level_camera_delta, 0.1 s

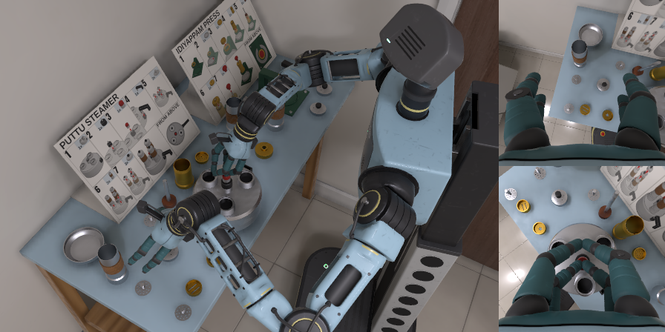R -77 1078 828, -45 87 -19, -40 0 92, 0, tips 18 -5 131, 19 7 131, -19 7 131, -19 -6 131. L -223 1010 577, -55 81 17, 30 0 95, 112, tips 19 66 131, 19 -66 131, -19 -66 131, -19 66 131. Base. Camera 2022, 0 79 62, 100 0 0

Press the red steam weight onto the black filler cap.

R500512500500500500500t500504498i500494497m500495498r500506497 L499501500500500500500t500500500i500500500m500500500r500500500
